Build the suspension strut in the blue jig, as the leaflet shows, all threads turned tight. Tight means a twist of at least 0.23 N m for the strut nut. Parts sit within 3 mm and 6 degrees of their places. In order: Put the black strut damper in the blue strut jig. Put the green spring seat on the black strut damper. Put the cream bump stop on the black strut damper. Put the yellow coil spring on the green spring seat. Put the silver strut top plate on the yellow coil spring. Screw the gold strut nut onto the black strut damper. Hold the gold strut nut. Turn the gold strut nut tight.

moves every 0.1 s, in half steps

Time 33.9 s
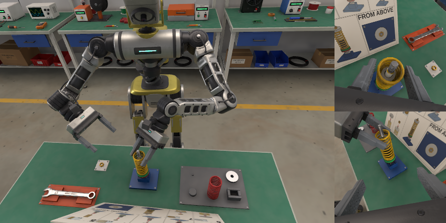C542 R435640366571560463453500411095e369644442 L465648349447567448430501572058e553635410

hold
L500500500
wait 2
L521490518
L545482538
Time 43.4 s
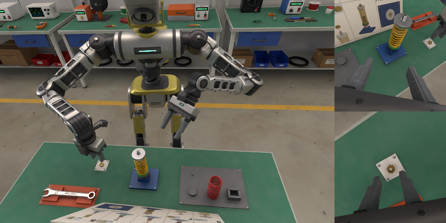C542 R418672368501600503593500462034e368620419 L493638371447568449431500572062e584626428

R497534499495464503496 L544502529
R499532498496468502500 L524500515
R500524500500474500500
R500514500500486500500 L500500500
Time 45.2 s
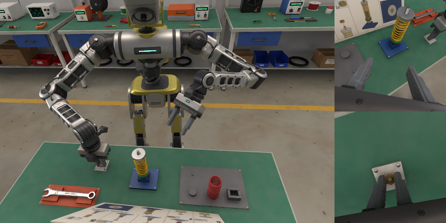C542 R418684368500600500599500487017e368624420 L499638375447568450431500572062e590622435

hold
hold
R500496500
R504472498500498500500
R512444496500494500500
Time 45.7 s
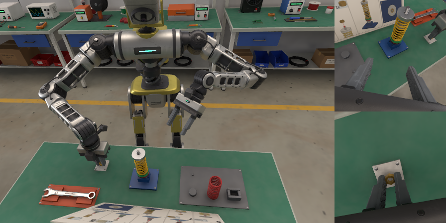C542 R419679368500600500599500488016e368623420 L499638375447568450431500572062e590622435

R528424490500486500500
R547416482500476500500
R557414479500472500500
R560418480502470499500
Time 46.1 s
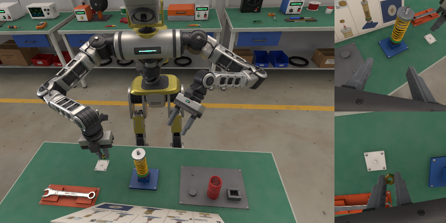C542 R429662364500600500600500506016e373617412 L499638375447568449431500572062e590622435

R563420478500470500500
R568424475500472500500e554446449
R574428473500472500500e555426451
R574432473500470500500e563432456
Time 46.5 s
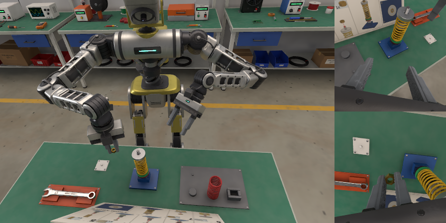C542 R444645359500600500596500527016e385606402 L499638375447568449431500572062e590622435

R576434473500470500500e569438464
R576434473500472500500e574442468
R575434472499472498500e577438475 Le501500497
R572442474500474500500e574442486
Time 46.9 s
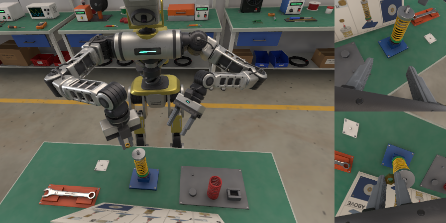C542 R460631353500600501588499547016e401593395 L499638375447568449431500572062e590623435

R555462480497480499500
R535492489497486499500
R514504493
hold
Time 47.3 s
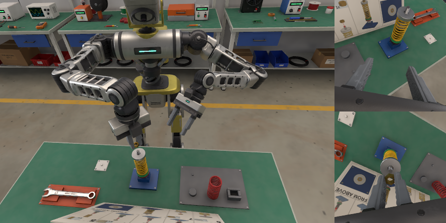C542 R467629351500600500584500555016e410588393 L499638375447568450431500572062e590622435

hold
R500500500
R500502500501498502500
R500512500501486502500
R501524502500476500500
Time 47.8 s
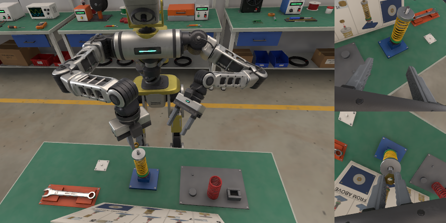C542 R467629351500600500583500556016e410588393 L499638375447568450431500572062e590622435

R501530502500482500500
R500526500
R500516500
R500506500
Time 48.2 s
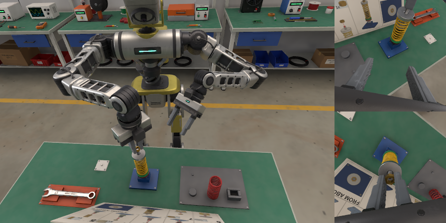C542 R467635351500600500576500565016e410591393 L499638375447568450431500572062e590622435

hold
hold
R500502500
hold
R499504498
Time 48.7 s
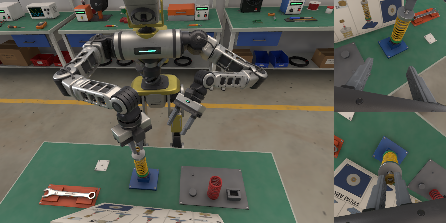C542 R467636351500600500576500564016e410591393 L499638375447568450431500572062e590622435

R499506498
R500508500
R500508500
R500506500
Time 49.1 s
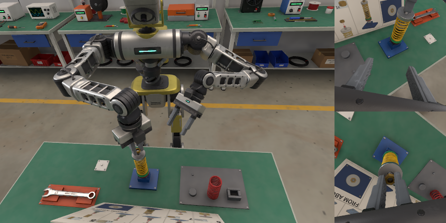C542 R467637351500600500576500564016e410592393 L499638375447568450431500572062e590622435

hold
hold
hold
R500504500
R500508500
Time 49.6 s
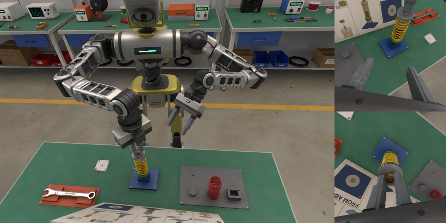C542 R467638351500600500577500564016e409592393 L499638375447568450431500572062e590622435

R500508500
R500506500500506500500
R500504500500542500500
R500504500500580500500
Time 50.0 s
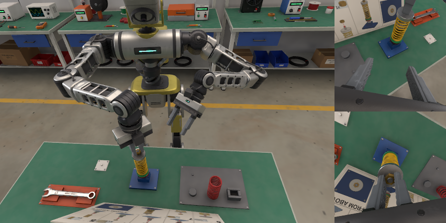C542 R467639351500600500588500547016e409593393 L499638375447568449431500572062e590622435

R500504500500600500500
R500504500500604500500
R500504500500604500500
R500504500500604500500
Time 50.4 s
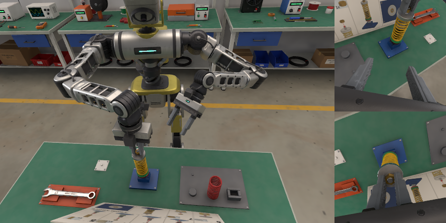C542 R467639351500600500596500474016e409593393 L499638375447568449431500572062e590622435

R500504500500604500500
R500504500500604500500
R500504500500604500500
R500504500500604500500
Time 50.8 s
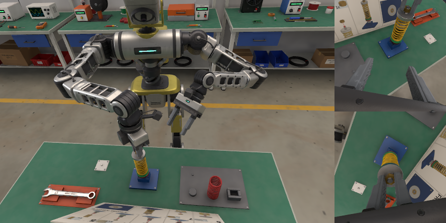C542 R467639351500600500559500419016e409593393 L499638375447568449431500572062e590622435

R500504500500604500500
R500504500500604500500
R500504500500604500500
R500504500500604500500
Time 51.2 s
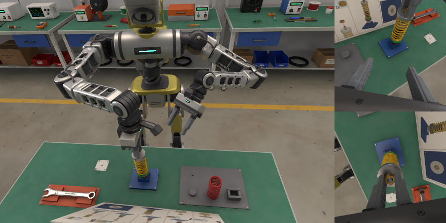C542 R467639351500600500477500403016e409594393 L499638375447568449431500572062e590622435

R500504500500604500500
R500504500500604500500
R500504500500604500500
R500504500500604500500e502510499
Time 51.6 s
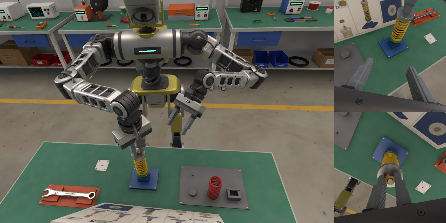C542 R467639351500600500422500438016e409594393 L499638375447568449431500572062e590622435

R500504500500604500500 Le497500499
R500504500500604500500e502508499
R500504500500602500500 Le499496503
R500504500500602500500e504514500
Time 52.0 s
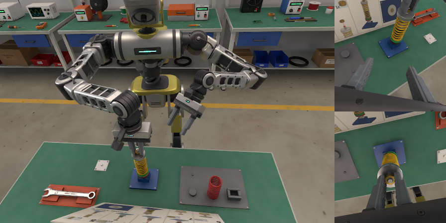C542 R467639351500600500402500518016e410595393 L499638375447568449431500572062e590623435

R500504500500604500500
R500504500500604500500
R502504499501602502500
R502504499501602502500
